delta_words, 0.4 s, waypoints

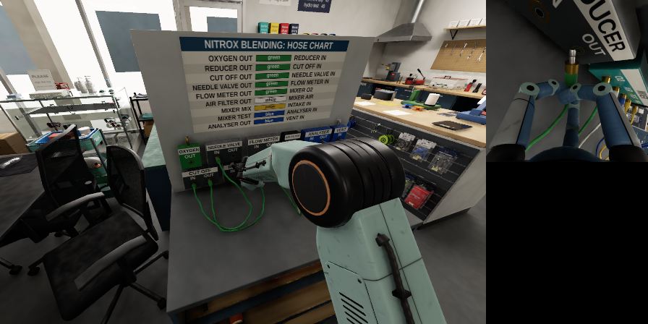R 46 499 639, 9 71 70, 90 -36 25, 0, tips 0 -4 136, -4 -3 121, 6 11 133. Base. Head -17 32. Camera 562, 0 53 85, 100 0 0

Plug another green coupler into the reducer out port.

R right 29 down 10 near 74 tipnear 21 cw 13 tipleft 6t500507494i509506510m499486495
